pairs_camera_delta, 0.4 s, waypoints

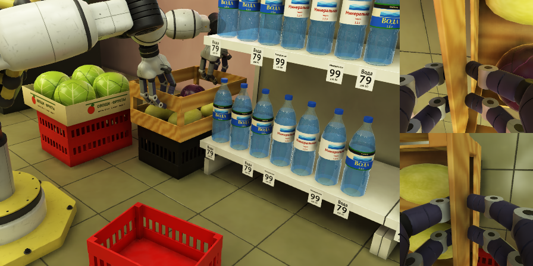R -181 -145 1815, 15 83 54, -65 49 -58, 2, tips 29 -16 234, 29 11 234, -29 11 234, -29 -16 234. L 73 -311 2213, -3 75 66, -69 46 -56, 2, tips 30 10 234, 29 -17 234, -29 -18 234, -29 10 233. Camera 991, 3 -92 -40

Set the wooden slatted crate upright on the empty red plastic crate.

R: position x=-11 y=-38 z=-9 rotation rx=+0.5 ry=+0.2 rz=-0.4 grip=-1 thumb thumb_x=+0 thumb_y=+26 thumb_z=-13 index index_x=+0 index_y=-37 index_z=-21 middle middle_x=+0 middle_y=-39 middle_z=-22 ring ring_x=+0 ring_y=+39 ring_z=-22 | L: position x=-12 y=-38 z=-9 rotation rx=+0.5 ry=+0.0 rz=-0.3 grip=-2 thumb thumb_x=+0 thumb_y=-27 thumb_z=-14 index index_x=+0 index_y=+39 index_z=-20 middle middle_x=+0 middle_y=+39 middle_z=-21 ring ring_x=+0 ring_y=-36 ring_z=-21
